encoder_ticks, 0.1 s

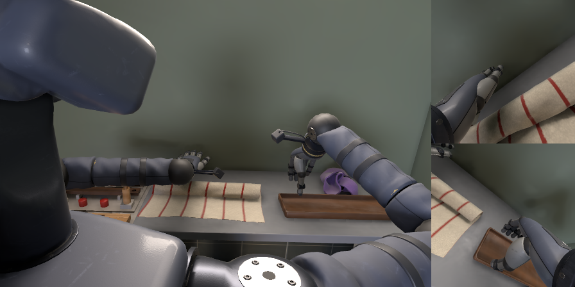R joints 82 63 -63 96 72 -77 26, 596 -350 953, 0 0 -100, 100 9 0, 69, tips 15 5 125, 21 88 126, 4 89 125, -12 89 122, -27 90 109. L joints 85 10 -91 85 18 -78 88, 688 -33 895, 50 3 -86, -86 -5 -50, 30, tips 55 -104 75, 27 -144 97, 4 -153 102, -17 -145 97, -39 -121 88. Torso joints 556. Base. Camera -140 -194 1320, 94 11 -33, 12 -99 2
2984,2764,1327,3140,2869,1176,2344,69,15,5,125,21,88,126,4,89,125,-12,89,122,-27,90,109,3015,2165,1009,3010,2252,1163,3045,30,55,-104,75,27,-144,97,4,-153,102,-17,-145,97,-39,-121,88,556,0,0,2048

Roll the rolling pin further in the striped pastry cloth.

2987,2763,1328,3139,2870,1171,2343,69,15,5,125,21,89,126,4,88,125,-12,89,122,-27,91,109,3011,2083,1000,2868,2239,1227,3038,29,55,-104,74,27,-144,97,4,-153,102,-17,-145,97,-40,-123,85,554,0,0,2048
